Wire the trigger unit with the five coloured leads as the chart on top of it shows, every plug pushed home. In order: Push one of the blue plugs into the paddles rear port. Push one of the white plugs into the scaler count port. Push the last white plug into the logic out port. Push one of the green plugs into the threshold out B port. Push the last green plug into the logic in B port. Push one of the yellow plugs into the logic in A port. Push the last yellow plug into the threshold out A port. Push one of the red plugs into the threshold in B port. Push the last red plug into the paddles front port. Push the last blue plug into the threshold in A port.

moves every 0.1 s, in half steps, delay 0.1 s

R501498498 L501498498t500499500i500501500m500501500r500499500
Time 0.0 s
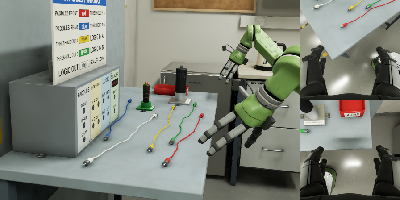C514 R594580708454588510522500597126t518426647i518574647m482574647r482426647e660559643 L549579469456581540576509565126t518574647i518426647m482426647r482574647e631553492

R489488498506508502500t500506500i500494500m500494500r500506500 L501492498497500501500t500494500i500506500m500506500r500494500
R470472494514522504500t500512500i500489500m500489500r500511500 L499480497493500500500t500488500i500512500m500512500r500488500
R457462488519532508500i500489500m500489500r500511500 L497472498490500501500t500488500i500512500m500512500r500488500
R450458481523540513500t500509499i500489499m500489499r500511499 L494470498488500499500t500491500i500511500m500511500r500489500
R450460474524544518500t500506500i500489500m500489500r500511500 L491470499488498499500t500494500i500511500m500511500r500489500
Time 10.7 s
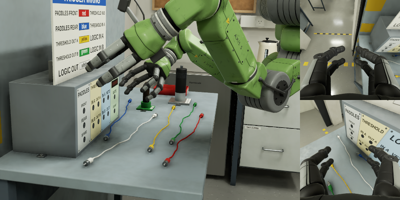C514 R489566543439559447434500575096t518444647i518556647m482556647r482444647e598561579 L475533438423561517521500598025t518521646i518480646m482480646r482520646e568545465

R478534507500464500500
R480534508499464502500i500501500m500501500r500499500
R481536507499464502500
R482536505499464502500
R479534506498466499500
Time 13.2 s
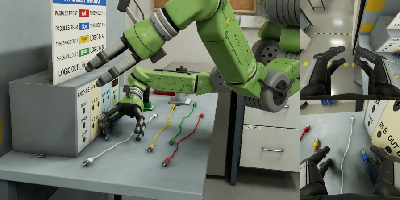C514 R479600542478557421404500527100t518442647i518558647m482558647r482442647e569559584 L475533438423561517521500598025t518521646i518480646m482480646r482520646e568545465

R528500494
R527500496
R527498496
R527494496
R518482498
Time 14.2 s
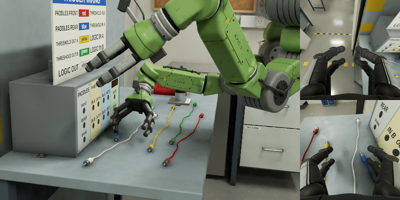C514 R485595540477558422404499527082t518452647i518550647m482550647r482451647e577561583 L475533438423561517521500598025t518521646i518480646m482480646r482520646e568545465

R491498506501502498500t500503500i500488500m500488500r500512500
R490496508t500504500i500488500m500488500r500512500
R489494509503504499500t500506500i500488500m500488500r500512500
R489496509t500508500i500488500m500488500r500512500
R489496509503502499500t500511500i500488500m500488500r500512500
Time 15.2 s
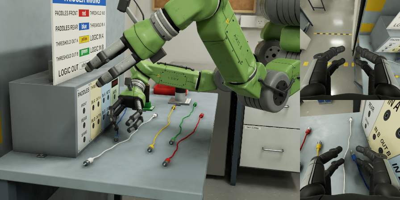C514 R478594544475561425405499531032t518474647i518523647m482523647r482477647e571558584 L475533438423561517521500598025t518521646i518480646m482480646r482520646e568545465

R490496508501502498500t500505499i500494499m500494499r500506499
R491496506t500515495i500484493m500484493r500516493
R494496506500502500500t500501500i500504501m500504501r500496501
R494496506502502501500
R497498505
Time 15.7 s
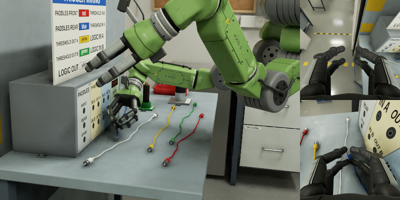C514 R476593546474562426405500532009t518485644i518511643m482511643r482489643e569557584 L475533438423561517521500598025t518521646i518480646m482480646r482520646e568545465

R497496505i500507502
R497498505501502498500t500499501
R498498503
R499498502
hold
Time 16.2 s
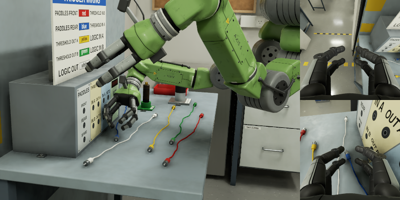C514 R474593546474562426406500534026t518479647i518521647m482520646r482479646e568556584 L475533438423561517521500598025t518521646i518480646m482480646r482520646e568545465

hold
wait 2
R503504499502492501500
R502510497502484501500
R502516494500484500500
R500522493500486500500
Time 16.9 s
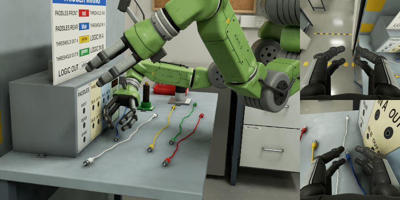C514 R474594546478563426404499528026t518479647i518521647m482520646r482479646e565555585 L475533438423561517521500598025t518521646i518480646m482480646r482520646e568545465

R501528491
R501526491m500501500
R502516494
hold
R503504499
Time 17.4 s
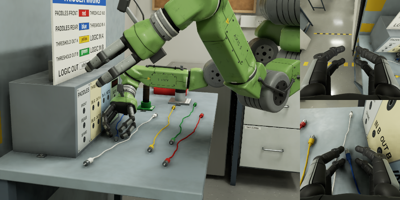C514 R474600544482563424402499522026t518479647i518521647m482521646r482479646e562555584 L475533438423561517521500598025t518521646i518480646m482480646r482520646e568545465

Rt500503500i500497500m500498500r500502500
Rt500505500i500495500m500496500r500504500
Rt500505500i500495500
Rt500505500i500495500m500496500
Rt500505500i500495500m500496500r500504500
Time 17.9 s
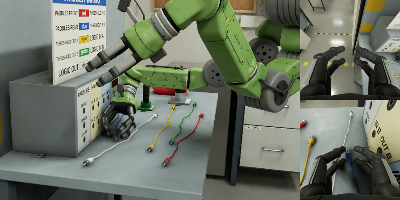C514 R474600544482563424403499522018t518483647i518517647m482518646r482480646e562555584 L475533438423561517521500598025t518521646i518480646m482480646r482520646e568545465

Rt500505500i500495500m500496500r500504500
Rt500505500i500495500m500495500r500504500
Rt500505500i500495500m500495500r500505500
Rt500505500i500495500m500495500
Rt500505500i500495500m500495500r500505500
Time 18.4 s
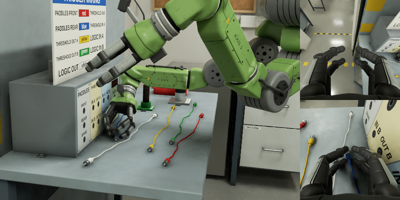C514 R474600544482563424403499522004t518491647i518511647m482513646r482483647e562555584 L475533438423561517521500598025t518521646i518480646m482480646r482520646e568545465

Rt500504500i500495500m500495500r500505500
Rm500499500r500505500
Rt500509495i500487493m500488494r500513494
Rt500504498i500494497m500495498r500506498
Ri500495497m500496498r500505498
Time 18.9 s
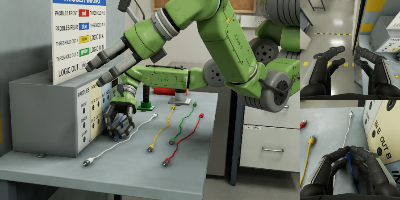C514 R474600544482563424403499522000t518495647i518507647m482509647r482485647e561555584 L475533438423561517521500598025t518521646i518480646m482480646r482520646e568545465

Rt500504498i500494497m500496499r500504499
Rt500509496i500488494m500490496r500510496
R504498501i500486494m500489495r500511496
R511478502t500510495i500485493m500488494r500513495
R519456501498504499500t500511495i500484493m500487494r500513495
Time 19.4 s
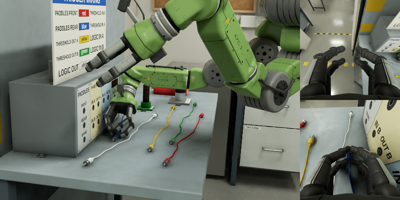C514 R474600544482563424403499522000t518495646i518507646m482507646r482488646e562555584 L475533438423561517521500598025t518521646i518480646m482480646r482520646e568545465

R546450492499512502500i500483492m500486493r500515494
R578460480500522500500t500512494i500482491m500485492r500516493e602540484
R598464472500528500500t500513494i500480490m500483492r500517493e626544480
R600460468498530499500t500514493i500479489m500482491r500518492
R598456469497532501500t500515492i500478488m500481490r500519491
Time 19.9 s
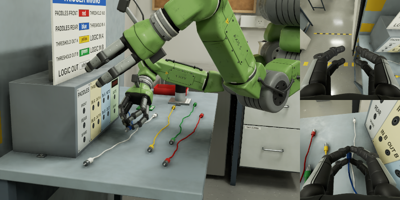C514 R487590540471563428407499536000t518496646i518506647m482507646r482488646e582561581 L475533438423561517521500598025t518521646i518480646m482480646r482520646e568545465

R592456470498532499500t500515492i500477488m500479489r500521490
R579460471498532499500t500516491i500476486m500478488r500522489
R564466473500532500500t500517490i500474485m500477487r500523488
R528478473500534500500t500518490i500473484m500476486r500524487
R493488474497534501500t500518489i500472483m500475485r500525486
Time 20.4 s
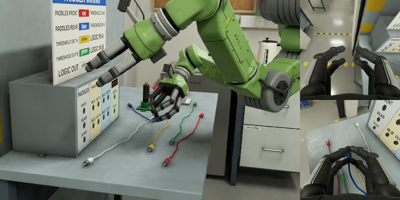C514 R508579533452563440422499562000t518496646i518506647m482507646r482488646e612563580 L475533438423561517521500598025t518521646i518480646m482480646r482520646e568545465

R466496475497536501500t500519489i500471483m500474485r500527486
R455502477500536500500t500520488i500470481m500473483r500528484
R449502476500536500500t500521488i500469481m500472483r500529484
R450502474500536500500t500521487i500468479m500471481r500530483
R450502474502538501500t500522487i500467479m500470481r500531482
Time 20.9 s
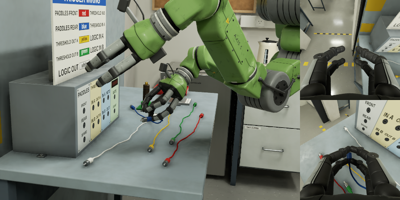C514 R500578527435563458446500584000t518497646i518506646m482507646r482488646e609563580 L475533438423561517521500598025t518521646i518480646m482480646r482520646e568545465

R451504477502538501500t500523486i500466477m500469479r500532481
R451504477499536502500t500524485i500465476m500468478r500533480
R448504477500536500500i500464475m500467477r500534479
R448504477500538500500t500525484i500463474m500466476r500535478
R451502477500538500500t500526483i500462473m500465475r500536477
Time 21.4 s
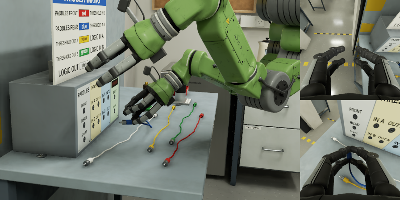C514 R486580520425563482476500597000t518497646i518506646m482507646r482488646e596562571 L475533438423561517521500598025t518521646i518480646m482480646r482520646e568545465

R453500476500538500500t500526482i500462472m500464474r500537476
R456496476500536500500t500527482i500461471m500463473r500538475
R456496476500536500500t500528481i500460470m500462472r500538474
R458498480502532501500i500459469m500461471r500539473
R460504488500522500500t500529480i500458468m500460470r500540472
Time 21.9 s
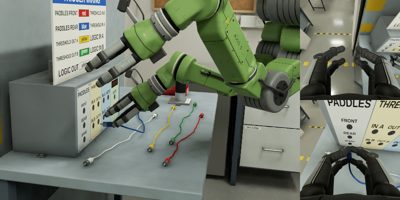C514 R472580514423563508510499600000t518497646i518506646m482507646r482488646e580556556 L475533438423561517521500598025t518521646i518480646m482480646r482520646e568545465

R465512498500512500500t500529479i500458466m500460468r500541470
R478510504t500530478i500457465m500459467r500542469
Rt500531478i500456464m500458466r500543468
Rt500531477i500455463m500457465r500543467
Rt500532477i500455462m500457464r500544466
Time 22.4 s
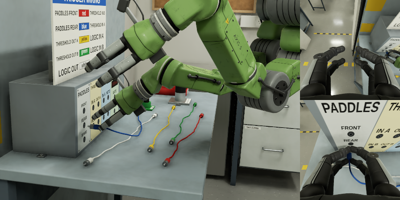C514 R465582513424563517521499598000t518497646i518506646m482507646r482488646e573551550 L474533438423561517521500598025t518521646i518480646m482480646r482520646e568545465

Rt500532475i500454460m500456462r500545464
Rt500533475i500453459m500455461
Rt500533474i500453458m500455460r500546463
hold
hold
R499498509499504502500 L503498502
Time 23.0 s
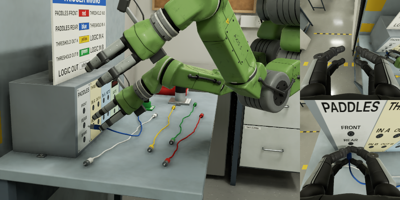C514 R465582513424563517521499598000t518497645i518506646m482506646r482488646e573552550 L475533438423561517521500598025t518521646i518480646m482480646r482520646e568545465

R494498513498506503500
R491500511t500533475
R489500505498502499500
R489498505
R489496505
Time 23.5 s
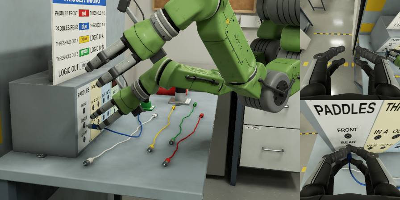C514 R463582515424562518523500597000t518498645i518506646m482506646r482488646e571551550 L475533438423561517521500598025t518521646i518480646m482480646r482520646e568545465

R491498503
R488496504
R484498506
R480498508
R478498507501500503500
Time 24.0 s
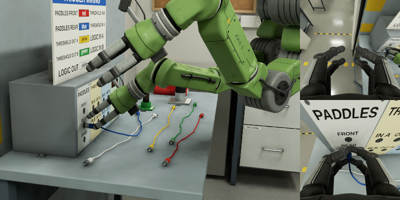C514 R460582515425563518523500597000t518498645i518506646m482507646r482488646e569550550 L475533438423561517521500598025t518521646i518480646m482480646r482520646e568545465

R480498508
hold
hold
hold
R492500504
